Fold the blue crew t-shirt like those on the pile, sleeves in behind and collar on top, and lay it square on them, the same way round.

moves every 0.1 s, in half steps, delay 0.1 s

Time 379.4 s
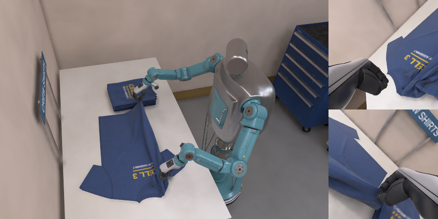C544 R467826608501600501404501472000t516538624i521553626m503552624e547801653 L514824457500600500596500528004t514460622i520442624m504440625e604803458

R506524496 L520528539i501492501m500493501
R506524494 L521530543m500497500
R506524494 L520528545
R508526494 L520528545
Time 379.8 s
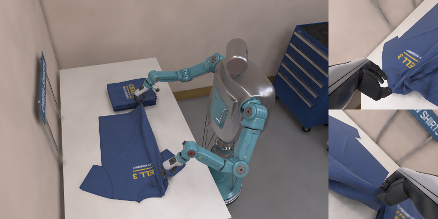C544 R468831607500600500404500472000t516538624i521553626m503552624e549803653 L518830466500600500596500528024t515472625i521434626m504434625e609807461

R510526495 L521530543
R513524494 L521530543
R515520495 L521530543
R518518496 L522530544
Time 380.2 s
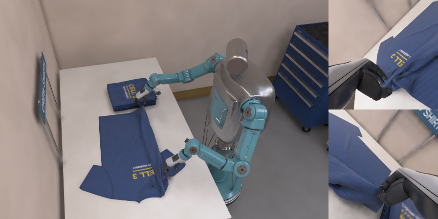C544 R471836606500600500404500472000t516538624i521553626m503552624e552805653 L523836475500600500596500528024t515472625i521434626m504434625e613811465

R520518497 L522530544
R522518499 L521530543
R522518499 L519532543
R520518499 L517534540
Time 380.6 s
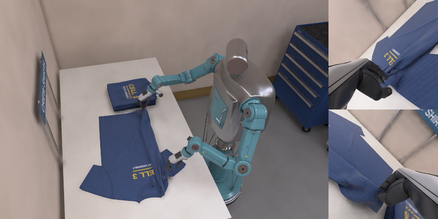C544 R475840606500600500404500472000t516538624i521553626m503552624e556807655 L527842484500600500596500528024t515472625i521434626m504434625e617815469

R520518497 L518538538
R520518497 L516540533
R520518499 L513540530
R518516498 L512540521
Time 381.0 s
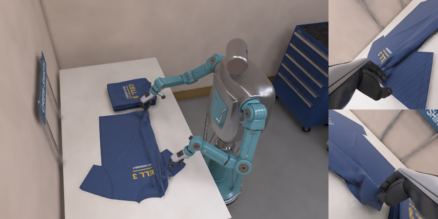C544 R479843605500600500404500472000t516538624i521553626m503552624e559809656 L530851491500600500596500528024t515472625i521434626m504434625e621818474

R516514497 L507538515
R513512498 L504534506
R511510500 L501528503
R506506500 L500518500
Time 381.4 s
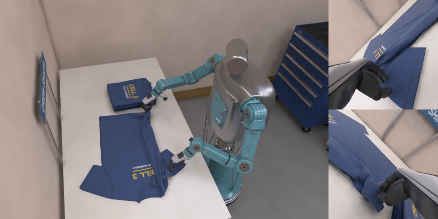C544 R482846605500600500404500472000t516538624i521553626m503552624e562810657 L531858493500600500596500528024t515472625i521434626m504434625e623820476

hold
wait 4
L500502500
L500504500
hold
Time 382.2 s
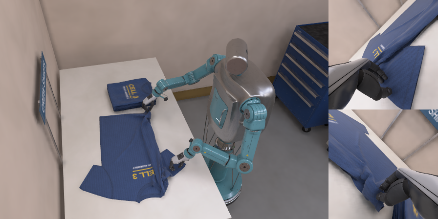C544 R483846605500600500404500472000t516538624i521553626m503552624e562810657 L531859493500600500596500528024t515472625i521434626m504434625e623820476

L499504502
L500504500
L500504500
L500504500
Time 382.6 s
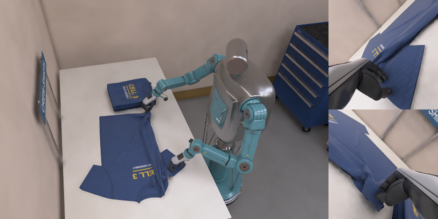C544 R483846605500600500404500472000t516538624i521553626m503552624e562810657 L531860493500600500596500528024t515472625i521434625m504434625e624820476

L500506500
hold
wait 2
L506504500
L513504500
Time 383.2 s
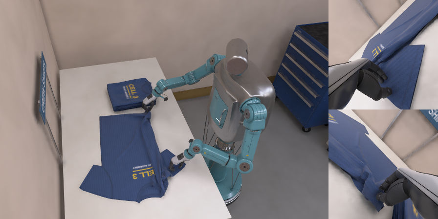C544 R483846605500600500404500472000t516538624i521553626m503552624e562810657 L531860493500600500596500528024t515473625i521434625m504434625e624820476

L520504499
L524504498
L530504498m500500501
L532504499501500498500t500501500
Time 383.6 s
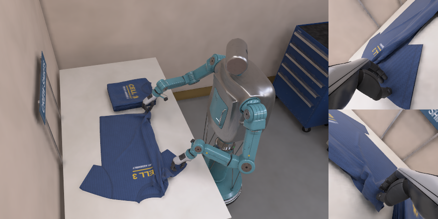C544 R483846605500600500404500472000t516538624i521553626m503552624e562810657 L535860493500600500596500528023t515472624i521433625m504434625e628820475

L535504498
L537504496
L539504497t500501500
L539504499
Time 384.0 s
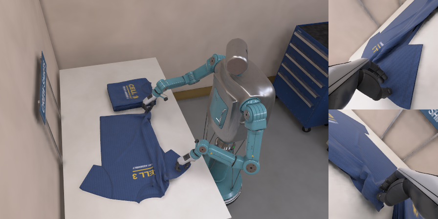C544 R483846605500600500404500472000t516538624i521553626m503552624e562810657 L542860493500600500596500528024t515473624i521433625m504434626e635818474

L539504499i500501500
L539504497
L539504497
L539504497m500499500
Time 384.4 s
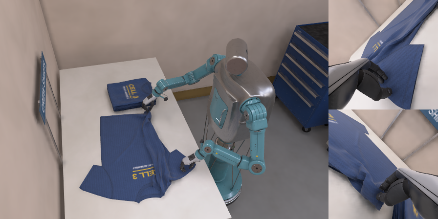C544 R483846605500600500404500472000t516538624i521553626m503552624e562810657 L550860493500600500596500528024t515473624i521434626m504434626e642816472

L539504499
L537504498
L537504496
L539504497m500500499
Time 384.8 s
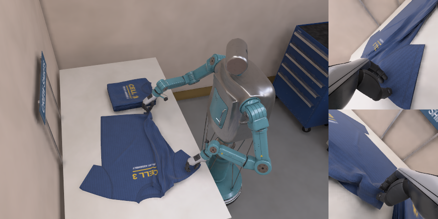C544 R483846605500600500404500472000t516538624i521553626m503552624e562810657 L557860493500600500596500528024t515473624i521434626m504433625e650814471

L539504497
L537504498
L535504498t500499500
L532504499m500500501
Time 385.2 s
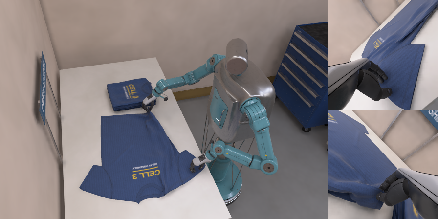C544 R483846605500600500404500472000t516538624i521553626m503552624e562810657 L565860492500600500596500528024t515473624i521434626m504433624e657810470

L528504499
L524504498
L518504498t500501500i499500499m500501500
hold
